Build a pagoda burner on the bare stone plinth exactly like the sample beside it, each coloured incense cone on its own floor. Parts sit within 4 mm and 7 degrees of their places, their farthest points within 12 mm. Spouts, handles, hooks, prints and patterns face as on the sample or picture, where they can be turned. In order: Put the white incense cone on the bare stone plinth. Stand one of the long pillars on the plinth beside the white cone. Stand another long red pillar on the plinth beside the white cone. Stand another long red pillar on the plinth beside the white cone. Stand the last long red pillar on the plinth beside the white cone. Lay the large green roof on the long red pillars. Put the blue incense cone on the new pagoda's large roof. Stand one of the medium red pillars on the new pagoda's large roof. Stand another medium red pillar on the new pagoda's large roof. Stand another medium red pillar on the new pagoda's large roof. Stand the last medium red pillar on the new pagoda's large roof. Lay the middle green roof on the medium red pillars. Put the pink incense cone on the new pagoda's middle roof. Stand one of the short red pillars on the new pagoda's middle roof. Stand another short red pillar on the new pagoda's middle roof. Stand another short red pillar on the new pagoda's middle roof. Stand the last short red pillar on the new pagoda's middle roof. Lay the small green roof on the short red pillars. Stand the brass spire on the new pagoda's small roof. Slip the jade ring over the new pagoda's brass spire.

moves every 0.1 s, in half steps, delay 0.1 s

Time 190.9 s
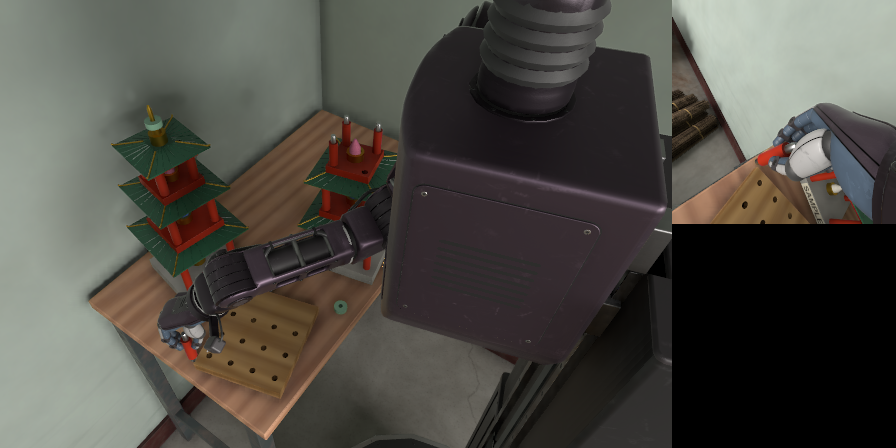C548 R439688354500600500401500515010t513529604i520552605m505551605r492535548l482535543e523643382

R500486487
hold
hold
hold
B499497499
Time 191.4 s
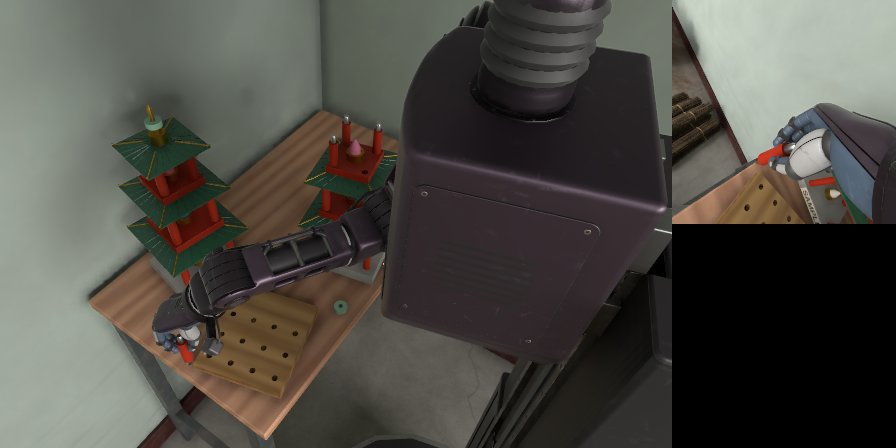C548 R439684351500600500401500513010t513529604i520552605m505552605r491535547l482535543e522643381

R499498497 B496489497
B491477493
B487465489
B483455485
B480448483
